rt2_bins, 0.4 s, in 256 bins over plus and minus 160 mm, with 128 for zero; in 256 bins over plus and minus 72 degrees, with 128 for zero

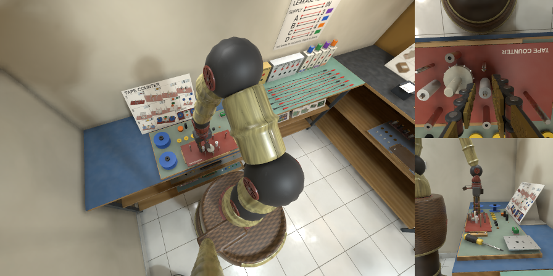R 411 -14 875, -1 -1 -100, 10 99 -1, 26. Camera 34 161 1728, 43 -23 -87, -47 -88 0

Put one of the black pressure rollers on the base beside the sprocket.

0 128 128 137 128 128 128 204
